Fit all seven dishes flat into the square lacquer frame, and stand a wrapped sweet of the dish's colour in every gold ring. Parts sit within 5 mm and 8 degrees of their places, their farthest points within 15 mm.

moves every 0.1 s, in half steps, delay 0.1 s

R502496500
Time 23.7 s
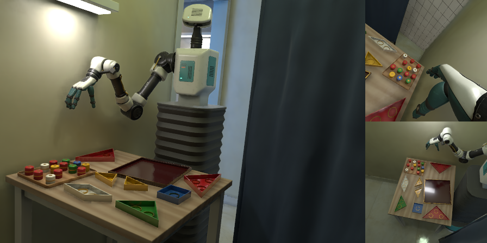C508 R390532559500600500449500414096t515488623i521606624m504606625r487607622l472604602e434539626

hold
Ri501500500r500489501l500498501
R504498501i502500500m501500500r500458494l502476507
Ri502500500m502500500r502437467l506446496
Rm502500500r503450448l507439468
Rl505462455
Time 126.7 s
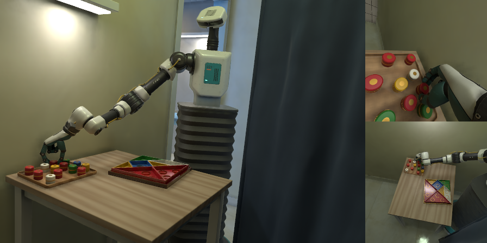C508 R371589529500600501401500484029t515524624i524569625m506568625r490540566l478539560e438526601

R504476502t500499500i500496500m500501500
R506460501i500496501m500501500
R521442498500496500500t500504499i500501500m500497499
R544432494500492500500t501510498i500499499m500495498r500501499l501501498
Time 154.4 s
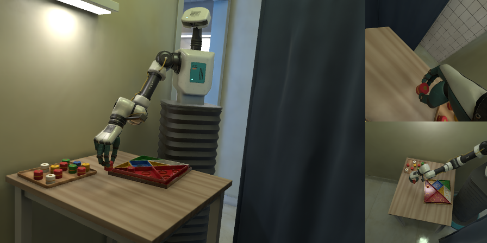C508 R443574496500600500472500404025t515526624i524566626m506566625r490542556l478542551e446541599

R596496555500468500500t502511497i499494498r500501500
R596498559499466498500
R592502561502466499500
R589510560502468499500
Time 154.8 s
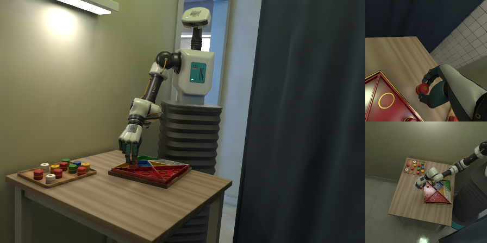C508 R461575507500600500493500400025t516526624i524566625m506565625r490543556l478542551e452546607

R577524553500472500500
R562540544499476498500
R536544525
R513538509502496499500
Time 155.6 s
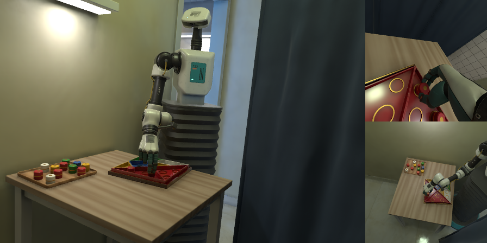C508 R476585517500600501512500401025t516526624i524566625m506565625r490543556l478542551e464551619

hold
hold
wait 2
R500498500
R499498498
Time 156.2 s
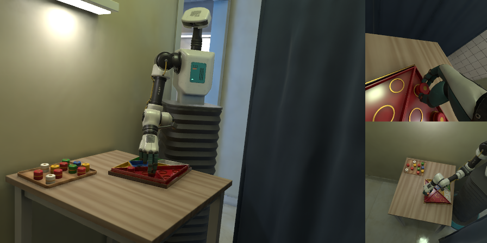C508 R476585517500600500512500401025t516526625i524566625m506565625r490543556l478542551e464551619

hold
hold
hold
R502504499498500501500
R501510497
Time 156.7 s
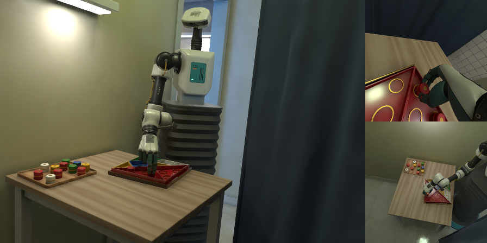C508 R476586517500600500512500401025t516526625i524566625m506565625r490543556l478542551e464551619

R501512497
R502510499
hold
R503504501
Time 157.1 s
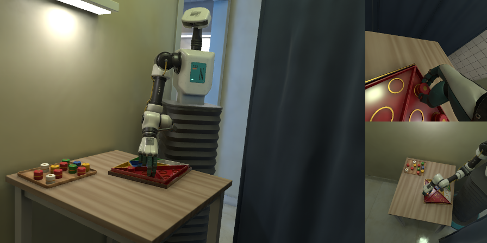C508 R476588516500600500512500401025t516525625i524565625m506565625r490543556l478542551e464551619

hold
hold
R503500501
Rm501496499
hold
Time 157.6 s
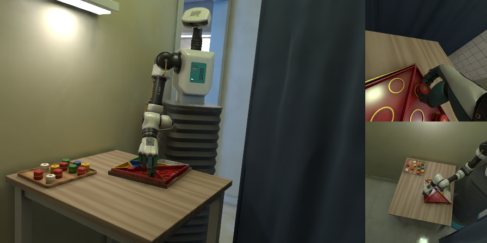C508 R476588516500600499512499401025t516525625i524565625m506565625r490543556l478542551e465551619

hold
R503498501t500506499i499497500m500498500
Rt500501500i499500500m499500500
Rt500498500i500502500m499502500
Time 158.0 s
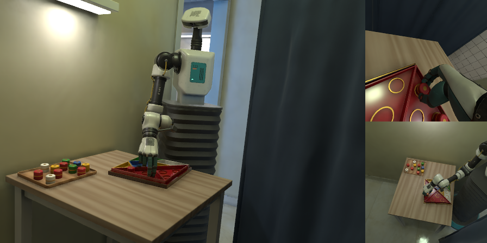C508 R476588516500600500512500401025t516525625i524566625m506565625r490543556l478542551e465551619

R502496499t500496500i500504500m500504500
R500482500t500491499i501511500m500512500r500499502l500499501
R495466498i500510500m500514500r500497503l501497503
R468456484498506501500t500495500m500509500r500498506l500498504
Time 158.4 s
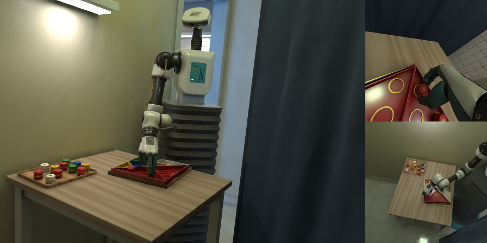C508 R476586516500600500512500401040t515518625i524573625m506573625r490542557l478541551e464551619

R440458470501512502500t500499500m500502500r500499504l500500505
R415470460500518500500l501499504
R402484455500520500500r500500502l501499504
R396492455500520500500r500500502
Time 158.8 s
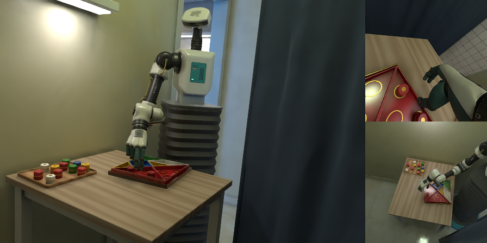C508 R462580510500600500502500400047t515516624i524577625m506578625r490540562l478539557e454548613

R396496460500520500500r500500502
R396496464498520501500r500500502l500500501
R395496467499520503500r500500502
R393496472501520502500r500500502
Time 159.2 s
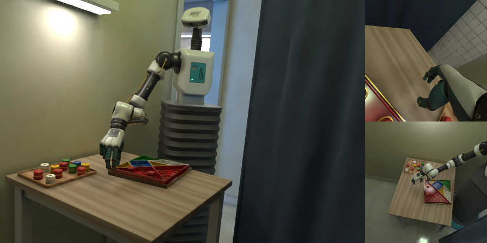C508 R439579501500600500488500401047t515516624i524577625m506578625r490540564l478539559e438540606

R390496476500520500500
R389496483498522501500
R388494486498522501500
R388494492501520502500
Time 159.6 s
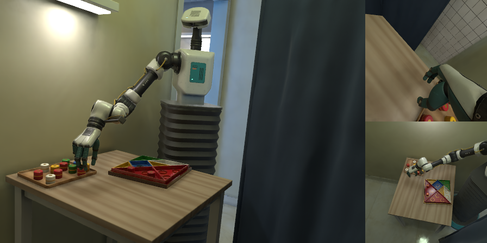C508 R412579496500600500471500404047t515516624i524577625m506578625r490540566l478539559e426531600

R388496496501520502500
R388496501498520501500
R392498504498520501500
R394504505499518503500
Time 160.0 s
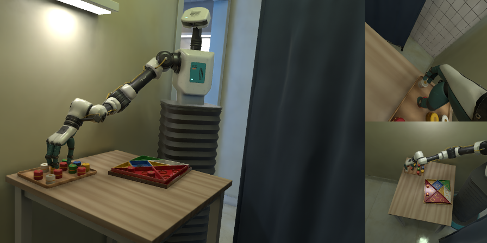C508 R391579495500600500459500409047t515516624i524577625m506578625r490540566l478539559e422525596

R408512505501516502500
R432518505501512502500
R462518504500508500500
R486512504
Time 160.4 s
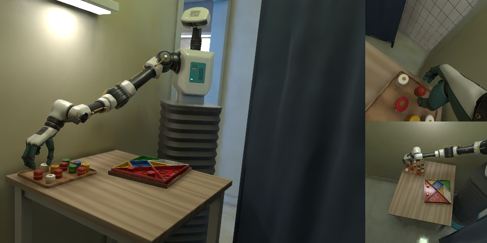C508 R373583496500600501450501413047t515516624i524577625m506578625r490540566l478539559e423520588

R498502505499500503500
hold
hold
hold
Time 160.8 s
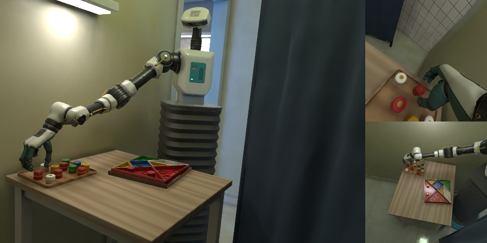C508 R372584496500600500450500414047t515516624i524577625m506578625r490540566l478539559e424519586

hold
hold
R506494504
hold
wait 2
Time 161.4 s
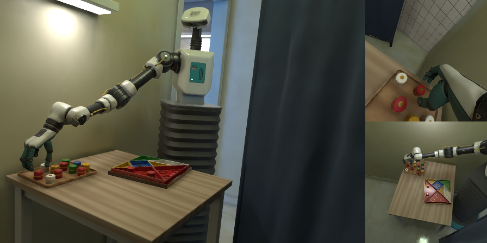C508 R372584496500600500450500414047t515516624i524577625m506578625r490540566l478539559e424519586

R504510505t500505500i500495500m501496500
R504522505499502498500
R504522505t500505500i500495500m500496500
R503512503500500500500t500504500i500496500m500496500
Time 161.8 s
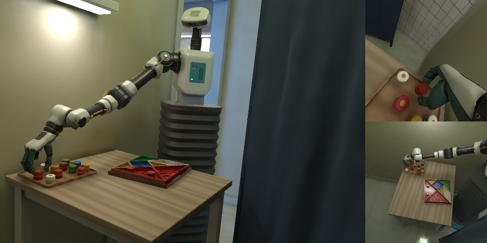C508 R373588496501600500449500414039t515520624i524573625m507574625r490540566l478539559e425520585

Rt499504500i500496500m500496500
Rt499504500i500496500m500496500
Rt500504500i500496500m500496500
Rt500504500i500496500m500496500
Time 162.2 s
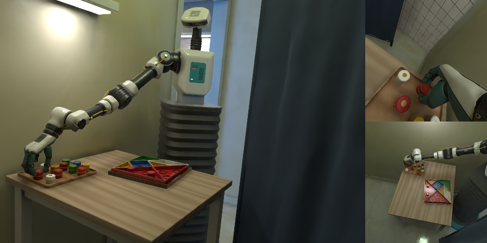C508 R373589496500600500449500414030t515524624i524568625m506569625r490540566l478539559e427519583

R502494504t500505500i500495500m500496500
R502490504t500501500i500499500m499500500
R502476504t501506498i499499499m500499499r500500499l501500499
R506462504t501511497i499497498m500497498r500500497l501500497
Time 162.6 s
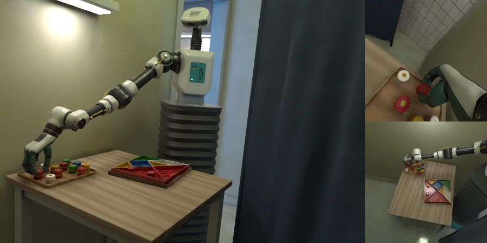C508 R373588496500600500449500414027t515525625i524566625m506568625r490540566l479539559e426519584

R520442500498496501500t501512497i499495499m500495498
R540432497500488500500r500500497l501500497
R571444492500480500500i499494499r500500497l501501497
R597464486500472500500
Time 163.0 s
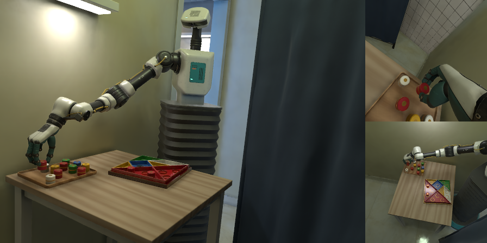C508 R378578495500600500454500411025t515527624i524567625m506568625r490540562l479539556e421520591

R611482484500468500500r500500497l500500498
R612490486499468498500l500500498
R612496490501468497500t500510498r500501497l500500498
R611496493502466499500
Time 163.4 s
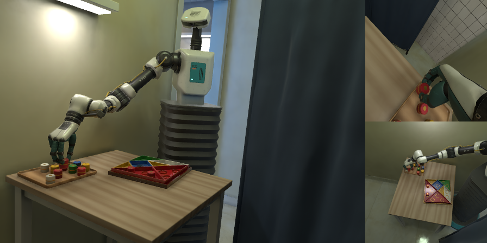C508 R401575492500600500475500403025t515527624i523566625m506568625r490540559l479540553e422524595

R613496496500466500500
R614496503499466498500r500501499l500501499
R614498509499466498500
R612496514500464500500
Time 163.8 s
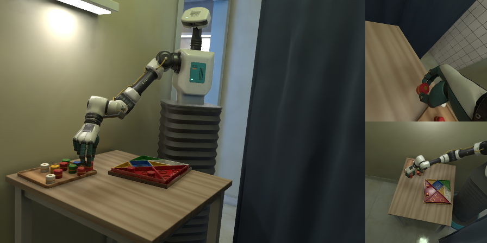C508 R427575492500600500503500400025t515527624i523566625m506568625r490541557l479541552e430531596

R610496524500464500500r499501499l500501499
R608496529500464500500
R605498537501466497500
R605496542501466497500
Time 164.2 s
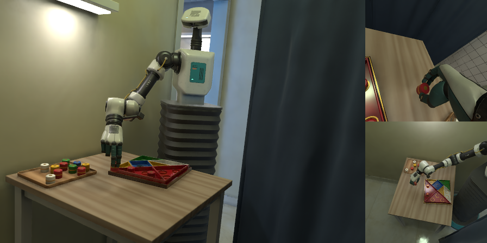C508 R447575496499600500525500403025t515527624i523566625m506568625r490542556l478541551e436536598

R601496548500466500500
R598496554500466500500
R597496559500466500500
R595498562502466499500
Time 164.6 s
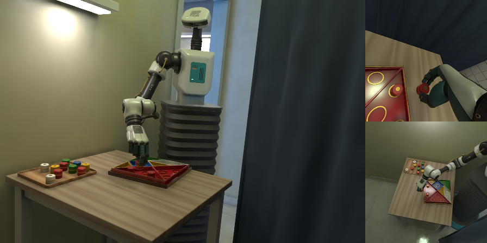C508 R468574507500600500548500412025t515527624i523566625m506568625r490542556l478542551e444542603

R594502565502466499500
R589510565502468499500
R579526556500472500500
R561540547500478500500
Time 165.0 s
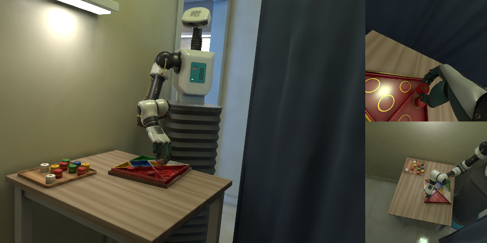C508 R487576520500600500568500426025t515527624i523566625m506568625r490542556l478542551e457548611

R535542528
R511536510501496497500
R500522500
R499508498500500500500
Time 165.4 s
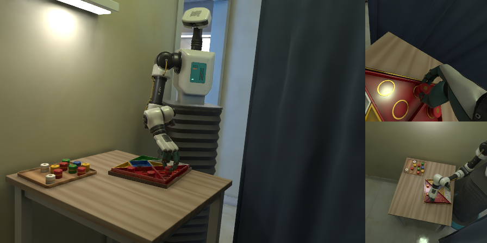C508 R493585525500600500573500432025t515527624i523566625m506568625r490542556l478542551e465550616

hold
hold
hold
hold
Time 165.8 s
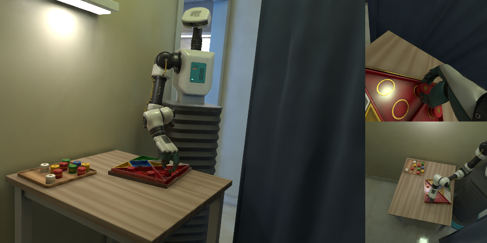C508 R493586524500600500573500432025t515527624i523566625m506568625r490542556l478542551e465550616

hold
hold
R500498500
hold
R500498500
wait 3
R502502504
R502508504
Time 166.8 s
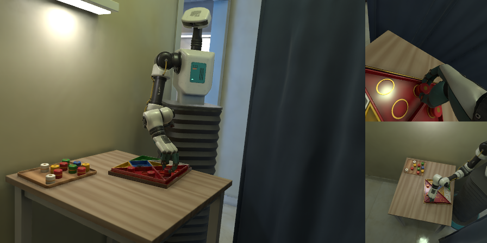C508 R492586524500600500573500432025t515527624i523566625m506568625r490542556l478542551e465550616

R502512504
R501510502
R503506501
hold
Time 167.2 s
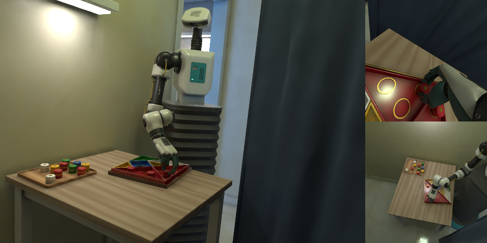C508 R492588525500600500573500432025t515527624i523566625m506568625r490542556l478542551e465551617

R504500500
hold
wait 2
R504498500t501505499i500497500m500498500
Rt501500500i500499500m500499500
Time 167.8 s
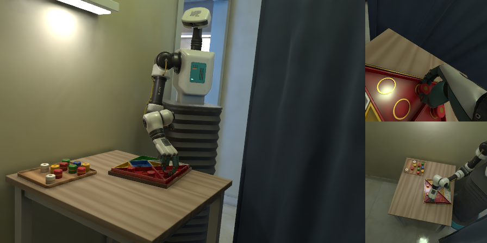C508 R493588524500600500573500432025t514527624i523566625m506567625r490542556l478542551e465551617

R503498501t500498500i500502500m500502500
R503496501t500496500i500505500m500505500
R503482501t500491500i500512500m500511500r500499502l500499501
R497468499i500514500m500508500r501497503l501498505
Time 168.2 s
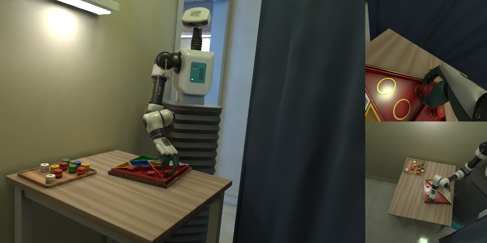C508 R493588524500600500573500432029t514524624i523566625m506570625r490542556l478542551e465551617

R474458486498510501500t501495500i500510500r500499506l500499504
R447458471498522501500i500502500r500499504l500499503
R426468459500532500500r500500503l500499504
R414482456500536500500i500498500r500500502l501499504
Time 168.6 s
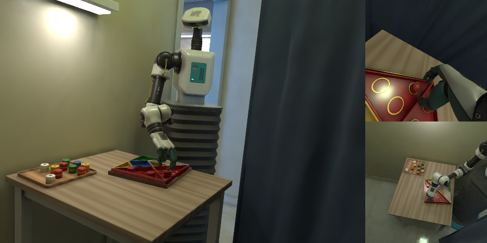C508 R487581521500600499568500426047t515516625i523579625m506577625r490540561l478540555e460549615

R408492454500538500500r500500502
R407496455500538500500r500500502
R405498456500538500500r500500502l500500501
R404498458499536503500r500500502
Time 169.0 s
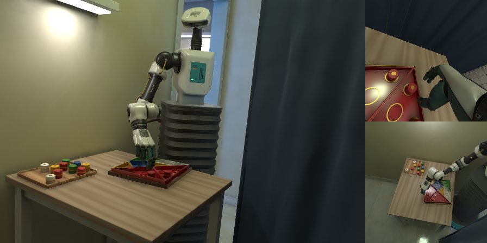C508 R468579512501600500546500411047t515516624i523578625m506577625r490540564l479539559e445545610

R402496459499536503500
R400496460498536501500
R400496465498536501500
R397496468500536500500
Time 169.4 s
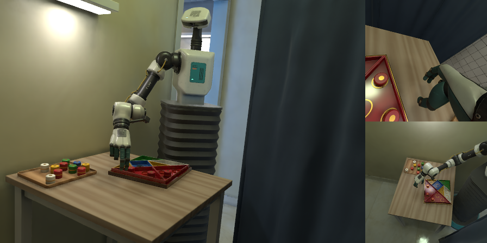C508 R447579503500600500521500402047t515516624i523578625m506577625r490540566l478539560e435538606

R398496470501536502500
R398496470499534503500
R397496473499534503500
R395496473498532501500
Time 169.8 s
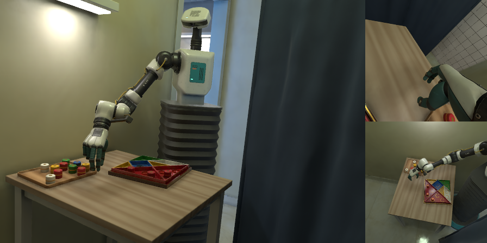C508 R425579496500600500495500400046t515516624i523578625m506577625r490540566l478539560e429533601

R398498474498532501500
R399500476500532500500
R407506479501530502500
R415512482499526503500
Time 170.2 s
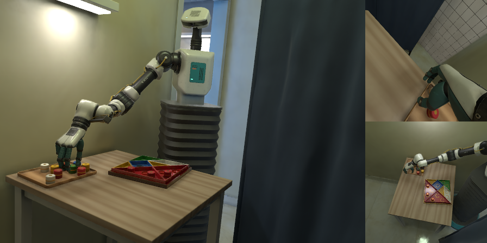C508 R400580490501600500469500405046t515516624i523578625m506577625r490540566l478539560e428525590

R440518488499518503500
R466518494499512503500
R488510499
R499502503
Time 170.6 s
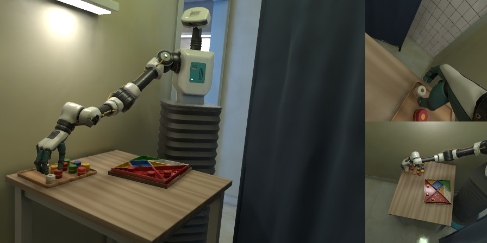C508 R389583487500600500458500409046t515516624i523578625m506577625r490540566l478539560e431522583

R503496503500500500500
hold
hold
hold
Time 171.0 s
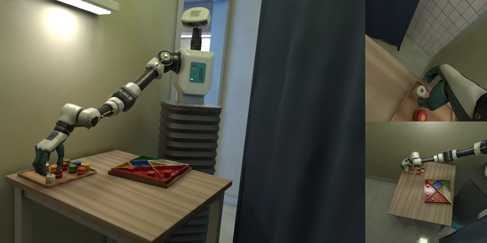C508 R388584487500600500457500410046t515516624i523578625m506577625r490540566l478539560e431522582

hold
hold
R503494505
R503494507
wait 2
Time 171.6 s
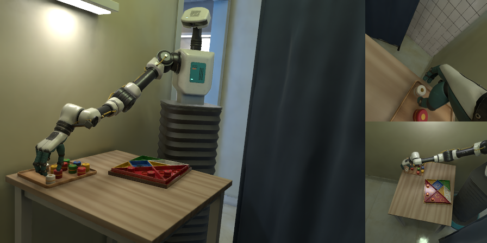C508 R388584487500600500457500410046t515516624i523578625m506577625r490540566l478539560e431522582

hold
R500512504t500505500i500495500m500496500
R498526505
R501526506t500505500i500495500m500496500
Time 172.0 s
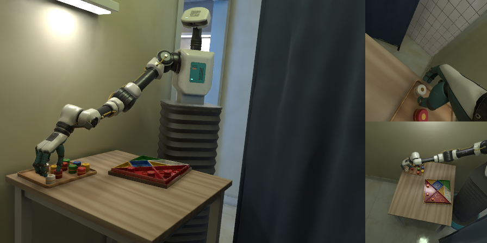C508 R388586487500600500457500410042t515518625i523575625m506575625r490540566l478539560e431522582

R500512504t500504500i500495500m500496500
R502504504t500504500i500495500m500496500
Rt500504500i500495500m500496500
Rt500505500i500495500m500496500
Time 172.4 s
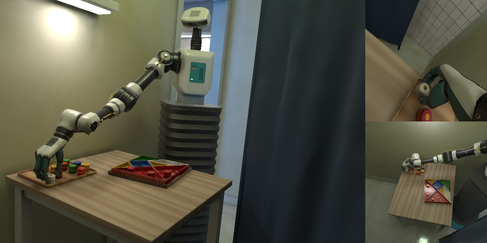C508 R388590487500600500457500410031t515523625i523569625m506570625r490540566l478539560e433522580

Rt500505500i500495500m500496500
R502492504t500500499i500501500m500496501
R502490504t500502499i500499499m500501500
R502476504t501507498i500496499m500499499
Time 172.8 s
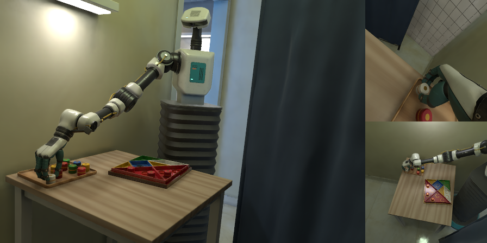C508 R388589487500600500457500410028t515524625i524567626m506567626r490540566l478539560e433522580

R504460505t501512498i500494499m500497498r500500497l501501498
R514438507t501510498
R531424510500498500500r500500497l501500497
R563430517500494500500i499494499m500496499r500500497l501500498
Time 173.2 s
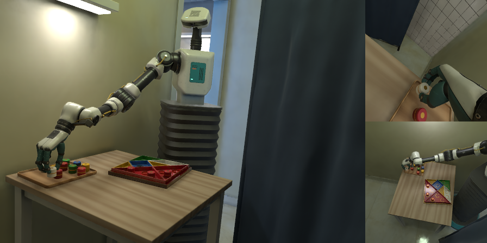C508 R390581488500600500457500410025t515527624i524567626m506568625r490540563l479540558e430523584

R588450523500490500500t501510498i499493498m500495498r500500497l500500498
R598474526502490499500t501511497r500500497l500500498
R594486523502490499500r500500497l500500498
R574496517502492499500l500501498
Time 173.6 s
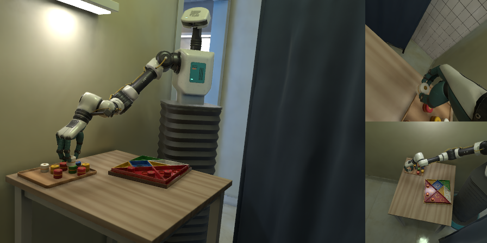C508 R407572492499600500463500407025t515527624i524566625m506567625r490540560l479539555e425527595

R549498511499494498500t502512498r500501498l500501498
R523498507
Rr500501498l500501498
hold
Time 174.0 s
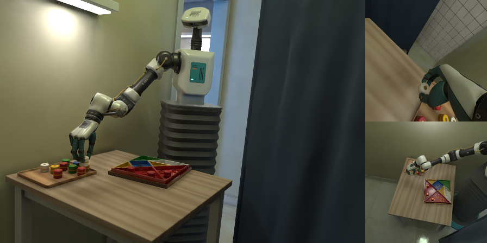C508 R415572494500600500466500406025t515527625i524566625m506567624r490541558l479541553e427530598

hold
R503496501i498493498r499502499l500501499
hold
R502496499
R502496499
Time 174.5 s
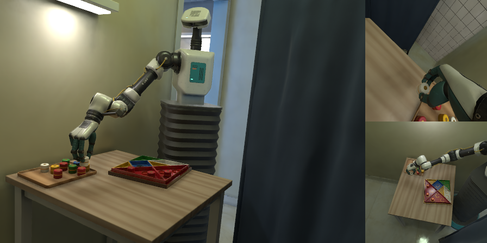C508 R415572494500600500466500406025t515527625i524566625m506567624r490542556l478542551e427530598

hold
hold
B500501499
B503508495
